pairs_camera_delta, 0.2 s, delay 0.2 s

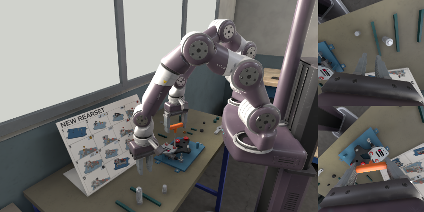R 75 96 934, 0 92 38, -87 19 -45, 79. L -54 237 774, 0 92 40, -88 19 -44, 27. Base. Camera 623, 0 -92 -39

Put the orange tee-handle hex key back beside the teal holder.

R: position x=+5 y=-31 z=+20 rotation rx=+0.1 ry=-2.0 rz=-0.9 grip=-10 | L: position x=+0 y=+0 z=+0 | base forward=+0 left=+0 turn_left=+0.0
